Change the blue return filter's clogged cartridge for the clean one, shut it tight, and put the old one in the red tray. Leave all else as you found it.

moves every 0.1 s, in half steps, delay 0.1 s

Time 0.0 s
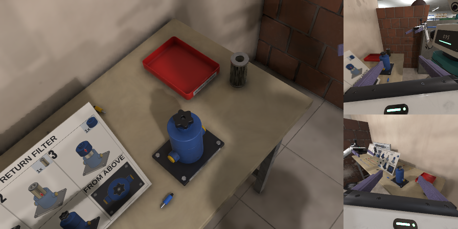C558 R573638350403524501504512599128e661691330 L473648268562520576579489439128e478670170

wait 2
R500498502498500501500
R497494503495500503500
R494490507490498506500e490504508
R491486510488496507500e485506513
R491484512486496509500e485506513
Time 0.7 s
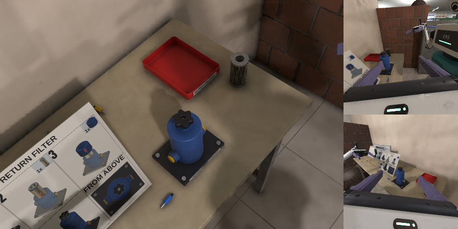C558 R572637351402521500503517599128e660692331 L473648268562520576579489439128e478670170

R488480516481498512500e482506514
R485476519476496513500e479506518
R482474523474494512500e475504521
R479472526472494514500e472504522
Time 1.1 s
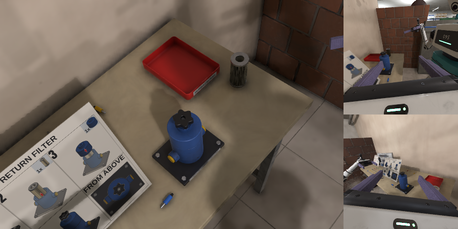C558 R570632354401512494498531595128e656693334 L473648268562520576579489439128e478671170

R477470529468494515500e470506524
R472472532466492515500e465504527
R467470535464490512500e463502528
R462470538460490511500e462498530
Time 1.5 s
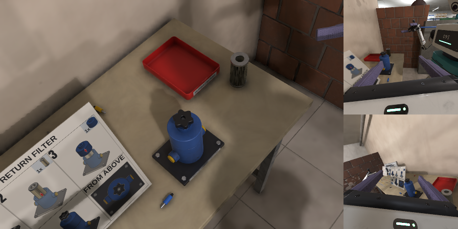C558 R564626361401499486488552584128e649693340 L473648268562520576579489439128e478670170

R455474541457490508500e460498530
R446488537456490502500e454500528
R434508526456488494500e449502525
R423526513455488483500e443502524
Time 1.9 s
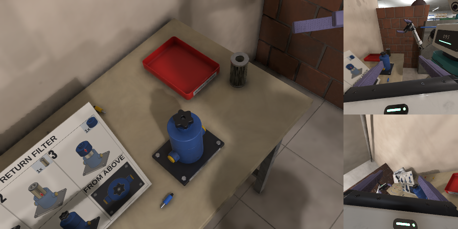C558 R554621369403488480478575562128e640692348 L473648268562520576579489439128e478670170

R416536501455488475500e437500524
R410536489457484473500e433498523
R410534473456478475500e431494521
R410532456457472473500e430492516
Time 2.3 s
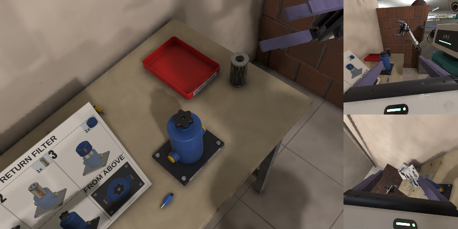C558 R535628370404495471486594530128e626692354 L473648268562520576579489439128e478670170

R411532442460468470500e426486517
R411530432463468467500e425482515
R414530422467468464500e425476513
R419532415473468459500e427468514
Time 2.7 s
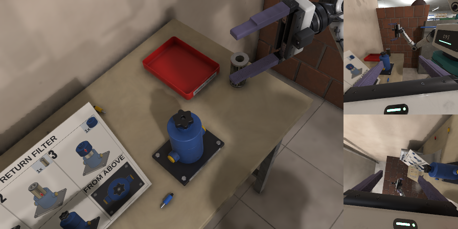C558 R515635358413503450505600497128e610688358 L473648268562520576579489439128e478670170

R425534410478472456500
R431534410484474453500
R441538410490478448500
R450542414494482447500e437446508
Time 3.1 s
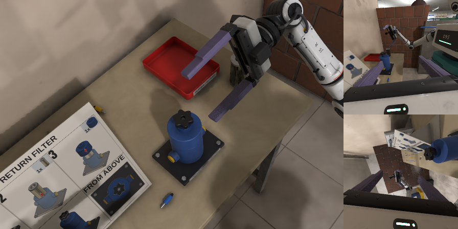C558 R498642339431519430540590484128e593680360 L473648268562520576579489439128e478670170

R459544422500486447500e443442505
R467546433507490446500e444436501
R473548442511496445500e449434498
R480550456514502448500e453434497
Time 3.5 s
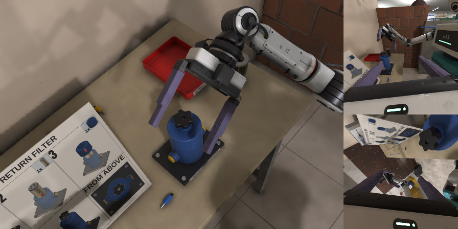C558 R488652322453543423575565490128e579667361 L473648268562520576579489439128e478670170

R486548472520508449500e458434494
R490544489524512452500e465434492
R493540503525516456500e467432490
R496536516526520459500e472436487
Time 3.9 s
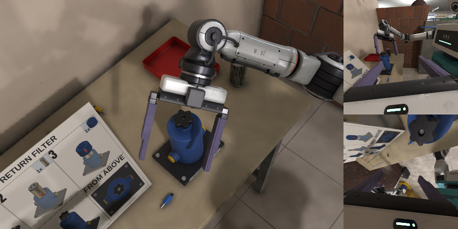C558 R484662315472568432594532492128e569652360 L473648268562520576579489439128e478670170

R498528526530524462500e477436486
R500522535531526466500e481438483
R502514544529528472500e487440487 Le500502500
R505506550528528476500e491442486
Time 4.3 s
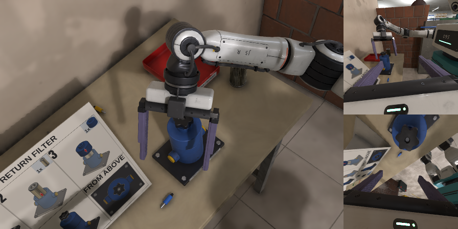C558 R484669321485587453598505479128e564638357 L473648268562520576579489439128e478671170

R506498553528530478500e492444484
R508496553527530482500e492450484
R507488551524528485500e495454485
R509484549522526487500e496460483
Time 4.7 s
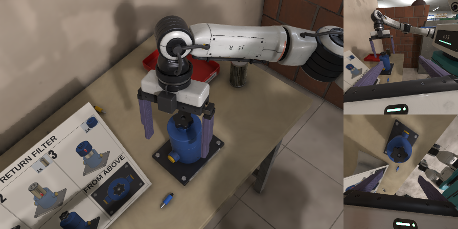C558 R485669332493596474590495457128e562626353 L473648268562520576579489439128e478671170

R509482547521524491500e497462485
R508482543520522492500e501470488
R508482537516518493500e501476488
R507484530514516495500e500480490
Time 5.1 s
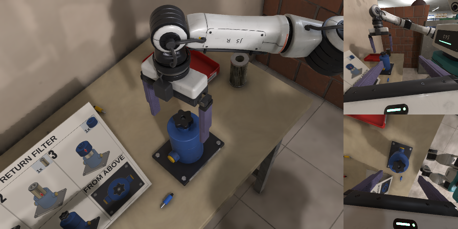C558 R487666343498600491580496439128e561618350 L473648268562520576579489439128e478670170

R505486524511512496500e502482490
R504490517508508500500
R504494511504506499500
hold
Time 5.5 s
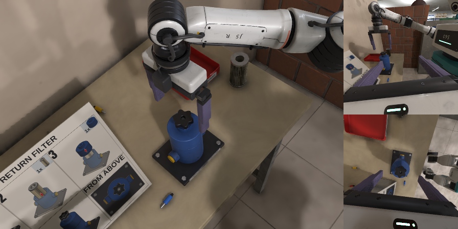C558 R488663348500600499573500432128e562614348 L473648268562520576579489439128e478671170

hold
hold
R500520500500500500460
R500538500500502500460
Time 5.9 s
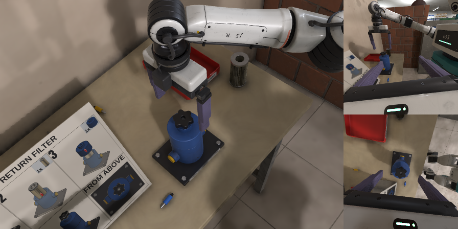C558 R489662349500600500572500431128e561613348 L473648268562520576579489439128e478671170

R500542502500502500460
R500538502
R500534500500500500460
R500532500500500500478
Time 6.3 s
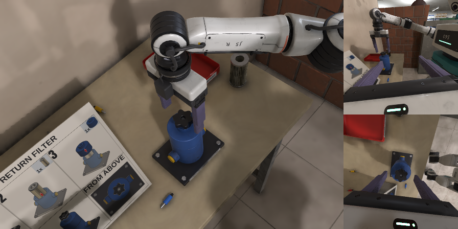C558 R489671349500600500572500430088e562617351 L473648268562520576579489439128e478670170

R500518500
hold
hold
R500500500500500500460
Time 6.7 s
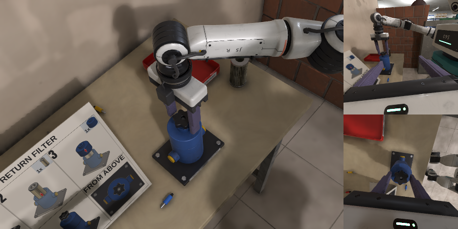C558 R489675349500600500572500430066e563619352 L473648268562520576579489439128e478670170

R500500500500500500460
R500500500500500500460
R498500501500500500490
R498500501500498500490
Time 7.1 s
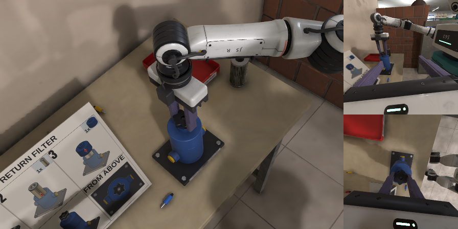C558 R489675349500600500572500430043e563619352 L473648268562520576579489439128e478670170

R498500501500482500490
R498500501500460500500
R498500500500432502500
R498500500500410502500
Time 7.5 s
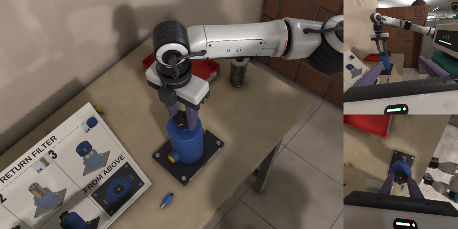C558 R489675349500600500585500447043e563619352 L473648268562520576579489439128e478670170

R498500500500402500500
R498500500500400500500
R500500500500400500500
R500500500500400500500
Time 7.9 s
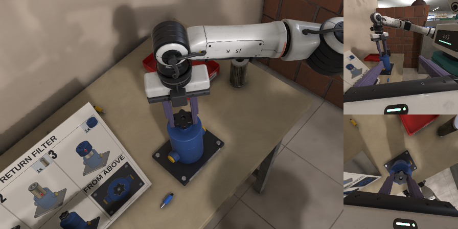C558 R489675349500600500598500520043e562621352 L473648268562520576579489439128e478670170

R500500500500400500500
R500500500500400500500
R500500500500402500500
R500500500500402500500
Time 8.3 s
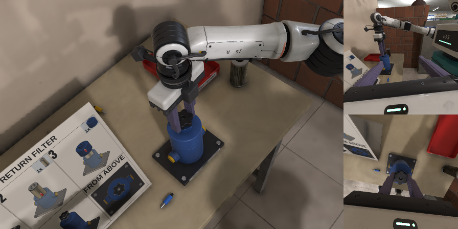C558 R489675349500600500556500583043e562622352 L473648268562520576579489439128e478670170

R500500500500400500500
R500500502500400500500
R500500502500400500500
R500500502500400500500
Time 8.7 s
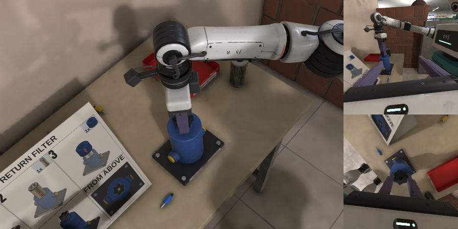C558 R489675349500600500483500599043e562623353 L473648268562520576579489439128e478670170

R500500502500402500500
R500500502500402500500
R500500502500400500500
R500500502500400500500
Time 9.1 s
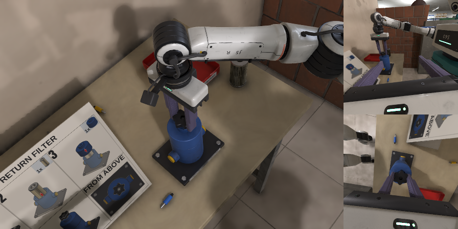C558 R489675349500600500420500559043e562624353 L473648268562520576579489439128e478671170

R500500502500402500500
R500500502500402500500
R499500504500400500500
R499500504500400500500
